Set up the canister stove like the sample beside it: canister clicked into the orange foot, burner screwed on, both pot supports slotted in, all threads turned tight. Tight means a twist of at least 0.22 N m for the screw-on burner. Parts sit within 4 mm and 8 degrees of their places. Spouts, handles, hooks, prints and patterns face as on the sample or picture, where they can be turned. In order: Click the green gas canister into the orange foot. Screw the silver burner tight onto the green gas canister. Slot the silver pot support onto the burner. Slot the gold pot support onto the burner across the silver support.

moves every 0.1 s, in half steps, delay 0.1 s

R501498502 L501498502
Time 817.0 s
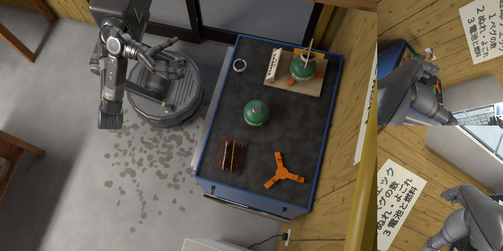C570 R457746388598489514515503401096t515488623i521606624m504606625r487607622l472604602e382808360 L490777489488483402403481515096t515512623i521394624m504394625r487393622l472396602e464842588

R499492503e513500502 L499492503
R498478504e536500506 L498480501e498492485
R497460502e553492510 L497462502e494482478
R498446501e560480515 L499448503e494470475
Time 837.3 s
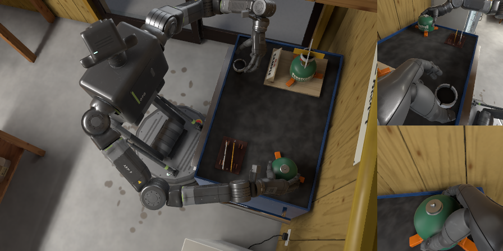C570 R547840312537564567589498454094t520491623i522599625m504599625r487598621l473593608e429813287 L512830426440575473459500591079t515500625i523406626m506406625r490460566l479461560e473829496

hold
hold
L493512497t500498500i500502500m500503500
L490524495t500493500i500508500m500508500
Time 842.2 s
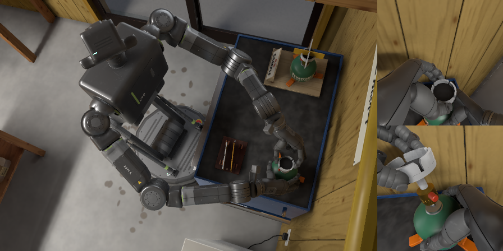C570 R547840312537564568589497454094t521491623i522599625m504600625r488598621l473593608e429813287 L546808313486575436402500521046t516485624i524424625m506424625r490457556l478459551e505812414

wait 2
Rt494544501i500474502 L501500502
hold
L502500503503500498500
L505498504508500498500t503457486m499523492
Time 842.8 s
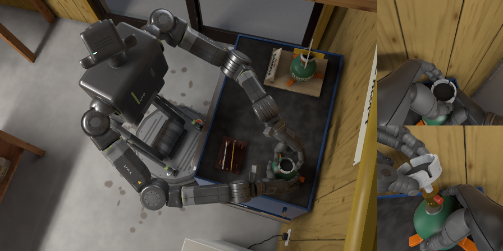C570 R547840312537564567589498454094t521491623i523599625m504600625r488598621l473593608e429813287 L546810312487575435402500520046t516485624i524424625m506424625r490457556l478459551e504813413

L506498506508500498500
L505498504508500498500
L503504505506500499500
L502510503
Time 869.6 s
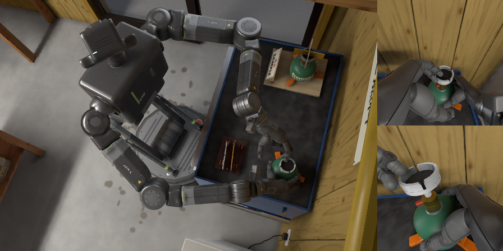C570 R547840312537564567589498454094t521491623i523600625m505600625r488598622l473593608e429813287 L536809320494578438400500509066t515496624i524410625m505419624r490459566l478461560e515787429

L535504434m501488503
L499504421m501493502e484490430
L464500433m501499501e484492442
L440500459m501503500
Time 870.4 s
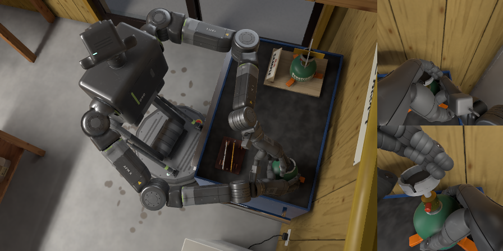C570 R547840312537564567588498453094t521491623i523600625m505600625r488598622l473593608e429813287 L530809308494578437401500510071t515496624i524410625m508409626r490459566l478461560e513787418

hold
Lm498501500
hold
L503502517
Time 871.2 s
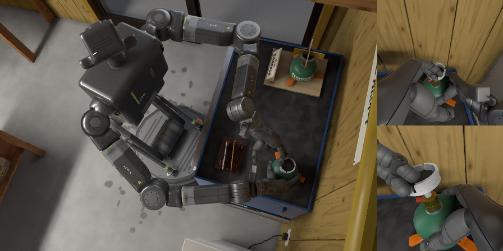C570 R547840312537564567588498453094t521491623i523600625m505600625r488598622l473593608e429813287 L531809317494578438400500509068t515496624i524410625m506415625r490459566l478461560e515787426

L573502493m499492500
L556502457m500490501
L525504429m501490501
L491500426m501497501e483494433
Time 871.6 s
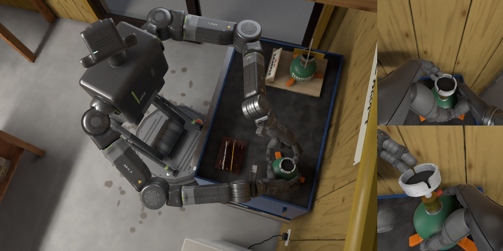C570 R547840312537564567588498453094t521491623i523600625m505600625r488598622l473593608e429813287 L543810315494578438400500509072t515496624i524410625m504407625r490459566l478461560e515787427

L457498440m502501500e485490444
L438498470m502504500
Rt495546500i498474501r501494501 L429500506m501507500
L441498538m500511500
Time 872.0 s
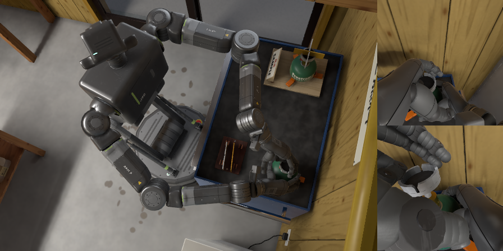C570 R547840312537564568588498453094t521491623i523600625m505600625r488598622l473593608e429813287 L536810306494578438400500509077t515496624i524410625m508398625r490459566l478461560e512786416

L463498567m497518500
Rt496542501i498472502m499485500r499494501 L486496569501496502500m496518500
L498488550502492503500m494517499
L507482519499484503500m496507500e501484497
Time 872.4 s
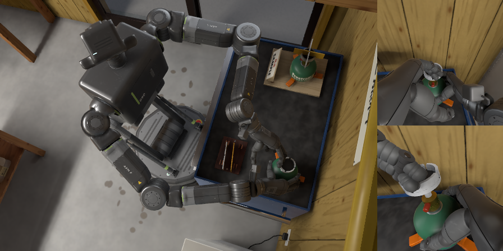C570 R547840312537564567589497454094t521491623i522600625m504600625r488598622l473593608e429813287 L529809316495578437400501509069t515496624i524410625m508414625r490459566l478461560e514787425

L520482498498474501500m498497500e497480479
L530492491497464499500m499493501
L536496490499462498500
Rt495543501r501495500 L539498491499462498500m501497500
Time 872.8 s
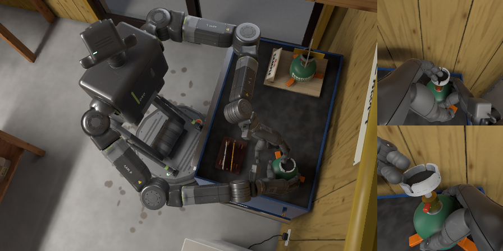C570 R547840312537564567589497454094t521491623i522600625m504600625r487598622l473593608e429813288 L533806316505577436400500491069t515496624i524410625m506412625r490459566l478461560e514785423

L540498492497462499500
L540500492497462499500
Rt494543501m500485500r500494501 L539502491498462501500
L533510492498468501500
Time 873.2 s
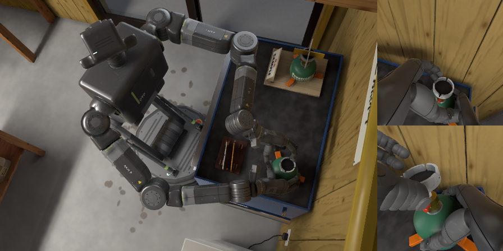C570 R547840312537564567589497454094t521491623i522600625m504600625r488598621l473593608e429813287 L542806314522576439406500466070t515496624i524410625m507411625r490459566l478461560e511784414

L522526494499478498500
L511534498499488498500e492512484
L504530500e497510495
L501516502
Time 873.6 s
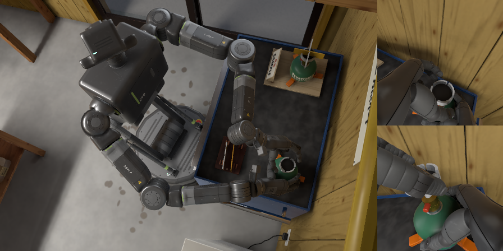C570 R547840312537564567589497454094t521491623i522600625m504600625r488598622l473593608e429813288 L546811313530576442411500454070t515496624i524410625m507411625r490459566l478461560e509786407

L499508503500500500500
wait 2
Rt493543501
Lt500497500i500503500m500503500
L500496500t500491500i500509500m500508500
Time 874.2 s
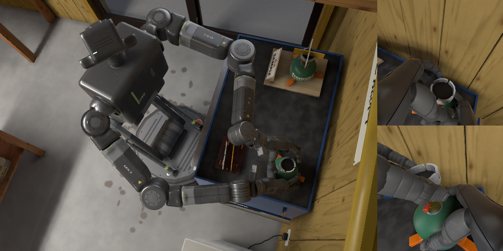C570 R547840312537564567589497454094t521491623i522600625m504600625r488598622l473593608e429813288 L546813313530576442411500454070t515496624i524410625m507411625r490459566l478461560e509787407

Lt500488500i500512500m500512500
Lt500489500i500512500m500512500
Lt500490500i500508500m500501500
Lt500496499i499503499m500503499
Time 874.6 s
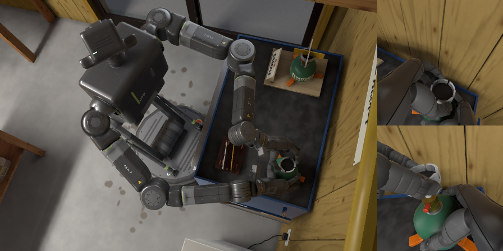C570 R547840312537564567589498454094t521491623i522600625m504600625r488598622l473593608e429813288 L547813313530576442411500453050t515485625i524421626m507420626r490459566l478461560e509787407

L496498500500502500500t501479496i499510498m499511497r500500498l501499498
Rt492543501m500486500 L498498501500510500500t503465490i498519497m499519495r500500497
L499500503500520500500t504461487i498522495m499522493r500500497l501500497
L500500504500526500500t503460486i498524495m499524493r500500497l501500497
L502500503500526500500r500500497
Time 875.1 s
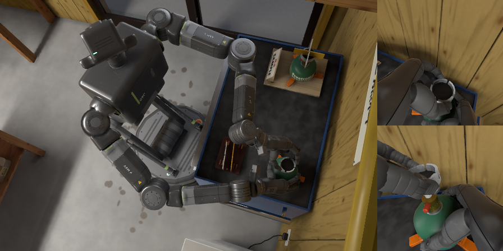C570 R547840312537564567589498454094t520491623i522599625m504600625r488598622l473593608e429813287 L546813313527576441409500459047t517483624i524421625m506421625r490459563l479461557e509787409

L501498502498522501500t500459485m500521494r500500497l500500498
R500496500500500500500 L498498501500500500500r500500497l500500498
hold
Lt498457485m500519495r500499497l500499498
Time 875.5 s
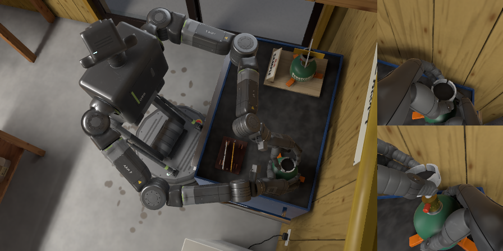C570 R547839312537564567588498453094t520491623i522600625m504600625r488598622l473593608e429813287 L547813314521576438405501468046t519484625i524422625m506423624r490460559l479461554e511788413

L498498501
hold
R497502502t496539502i500475502m501487500r501495500 Lt499462489i498520496m500518495r500499499l500499499
R497500502t498517503i500489502m500494500r501498500l500501500 Lt498482497i499509499m500508499
Rt500499500i500500501m500501500r500500501 L497496502t500501500i500499500m499500500r500500501l500500501
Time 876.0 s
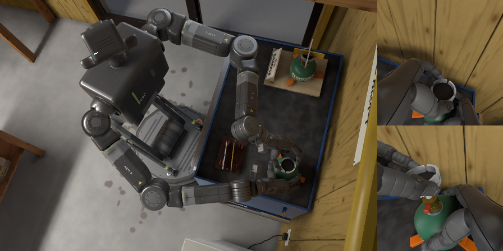C570 R548839312538564567588498453094t518491623i521600625m504600625r487598622l473593608e429813287 L547813313523576439406501465047t519484625i524422625m506423625r490458556l478459552e511788412

R497498502i500501500r500501500 Lm500499500r500501501l500501501
Rt500499500i500501500m500501500r500502500l500502499 L497496502t500501500i500499500m500499500
R492486495t499500500m500502500r500502500l500502499 L495482508t500501500i500499500m500499500
R485470483t499499500i500501500m500504500r500504500l500504498 L490462515t500503500i500497500m500497500
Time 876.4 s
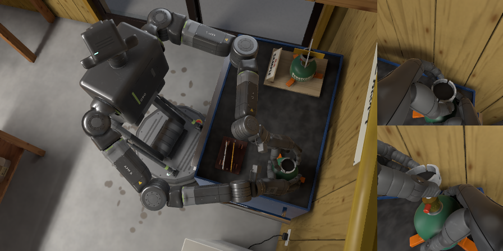C570 R548839312537564567588498453096t519487622i521603624m504602625r487600622l473594607e429813287 L547813313523576439406501466052t519487625i524420625m506420625r490459557l478460552e511787412

R477446465t498495498i500507498m500509498r500509498l500510495 L465458528507506496500t498509499i500490500m500490500r500500503l500500502
R467432452t498489495i500512494m500513494r500514495l500517490 L433474536518512491500t497511499i500488500m500488500r500501504e509478523
R472442461t498489493i500514492m500513492r500516492l499518488 L436490529518514491500t497507499i500493500m500492500l501501505e506484513
R484466482t497493495i500509494r501510494 L464496517i500499500m500499500r500500502e502490503
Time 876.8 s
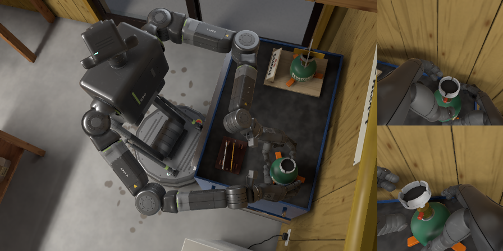C570 R543829304537564567588498453096t517479619i521612621m503613621r487612618l472609599e426809283 L538807318522579443404506471072t517496624i524409625m506409625r491460561l478460554e512784415

Lt499500500i500502500r500500502l501501504e501498502
Rt500500499 Lr500500502l500500502
Rr500501499 Lr500500502
Lt499499500r500500502l500500501
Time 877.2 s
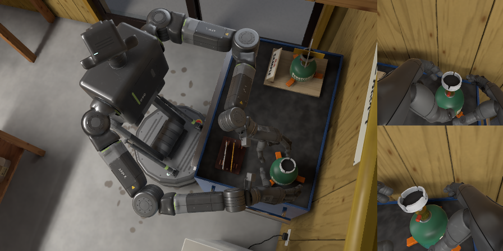C570 R542827303537564567588498453096t515475616i521619616m503619617r488620614l472615594e424808281 L536807319522580445404508473072t516497624i524410625m506410625r491460563l479461559e512783416

Lr500500502
R498498504 L497496502
R499498505 L497496502
hold
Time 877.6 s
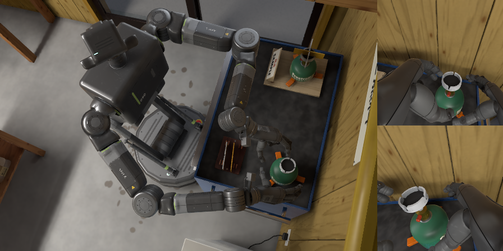C570 R542827303537564567588498453096t516475615i521619616m503619617r488620613l472615594e424808281 L536807319522580445404508473071t515496624i524410625m506410625r491460565l479461560e512783416

hold
hold
R464478494500506500500 L460514510510508494500t500495500i500504500m500503500
R432460487500512500500 L422532521523516488500t500489500i500509500m500509500
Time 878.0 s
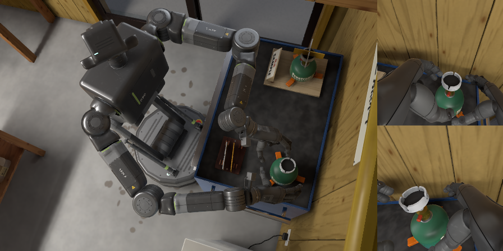C570 R542827304537564567588498453096t516475615i521619616m503619617r488620613l472615594e424808281 L536807319522581445404508473071t515496624i524410625m506410625r491460566l479461560e512783416

R402456492500514500500 L394542529530522484500t500486500i500512500m500512500e497498490
R394468506501514502500 L391540528531522486500t500488500i500512500m500512500e494494483
R391474509501516502500 L392540530531522486500t500490500i500512500m500512500e492498479
R398474505501520502500 L396544530529522487500t500491500i500512500m500512500e490502471
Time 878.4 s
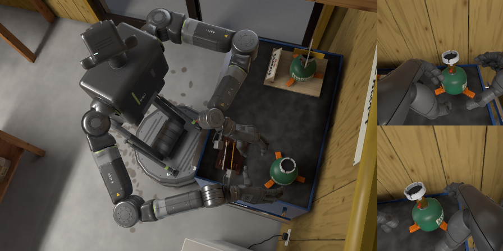C570 R524820302544564563583498445096t516474615i521619616m503619617r488620613l472615594e409806272 L516815324523588458403521490042t515481624i524424625m506424625r491460566l479461560e512783415

R404466488501524502500e409482473 L398548529529524487500t500492500i500512500m500512500
R412468471501526502500e418482480 L404554530529522490500t500491500i500505500m500505500
R435458455501528502500e434470484 L418554523524518490500t500493500i500505500m500505500
R460468449501526502500e460480491 L440560517517512494500t500497500i500503500m501504500
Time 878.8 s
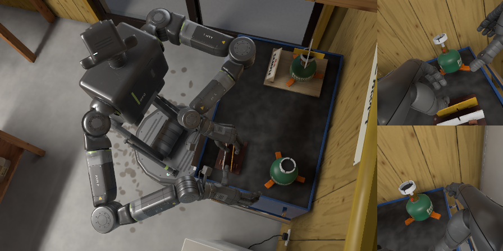C570 R506814298553564555573499431096t516474615i521619616m503619617r488620613l472615594e391803266 L497825330526592472405529509019t515470624i524436625m506436625r491460566l479461560e509783409

R482472455501520502500e481486495 L467552511510508497500i500501500m501501500
R494482466499512503500e488488496 L488538507t500493498i499504498m500504498l500500499
R500488484e496492498 L498520504t500499500i500501500m500501500l501500500
R500494496500502500500 L499506503t500497500i500502500m500502500
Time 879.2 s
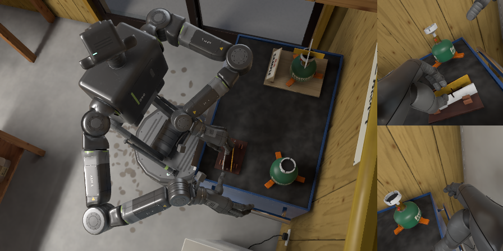C570 R503810289559564549564500423096t516474615i521619616m503619617r488620613l472615594e385800265 L491835332527593477406531516010t515465623i523440624m506440624r491460566l479461559e507787404

Lt501491497i499505499m500505498r499499498l500499498
Lt500501500i500499500m500499500r499500501l499500500
L499498503t500504501r500500501l500500501
Lt499506502
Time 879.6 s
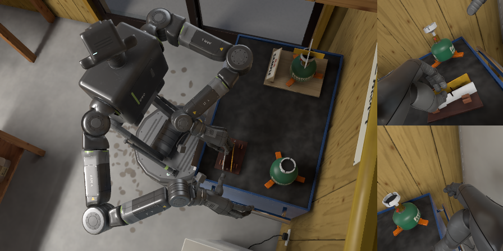C570 R503810289559564549563500423096t516474615i521619616m503619617r488620613l472615594e385800265 L490835332527593476406531516006t515463623i523442625m506441624r490460565l478461559e507788404

hold
R500498504 L502500503
R500498504 L502500503
hold
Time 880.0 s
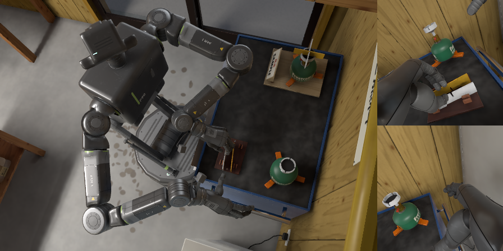C570 R503810289559564549563500423096t516474615i521619616m503619617r488620613l472615594e385800265 L491836332527593476406531516013t515467624i524439625m507439625r490460566l479461560e507788404

hold
L500510504
L499522505502500499500
L498530504
L497528502
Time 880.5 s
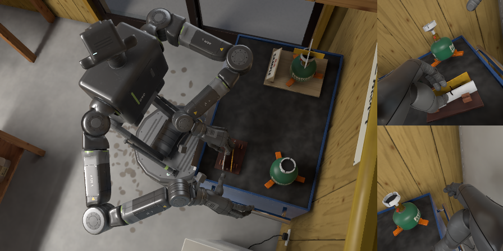C570 R503810289559564549563500423096t516474615i521619616m503619617r488620613l472615594e385800265 L491838332527594477406531516013t515467624i524439625m507439625r490460566l479461560e507789405

L499518503
hold
hold
L499498503
